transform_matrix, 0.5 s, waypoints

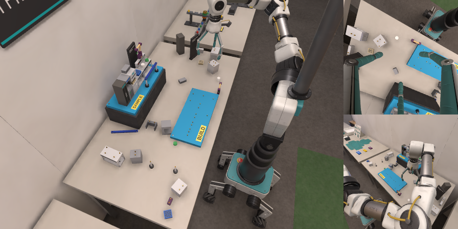R 483 -276 259, 0 1 -100, -4 100 1, 122, tips 0 -66 200, 59 34 200, -59 34 200. Base. Camera 180 778 1084, 29 -53 -80, -89 -45 -3
matrix: -0.999 -0.037 -0.002 0.483 -0.037 0.999 0.008 -0.276 0.002 0.008 -1.000 0.259; gripper: 0.122; thumb: 0.000 -0.066 0.200; index: 0.059 0.034 0.200; middle: -0.059 0.034 0.200
base: 0.000 0.000 0.000

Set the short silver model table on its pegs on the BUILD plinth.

matrix: -0.997 -0.078 0.002 0.507 -0.078 0.997 -0.005 -0.426 -0.002 -0.005 -1.000 0.189; gripper: 0.080; thumb: 0.000 -0.044 0.200; index: 0.039 0.022 0.200; middle: -0.039 0.022 0.200
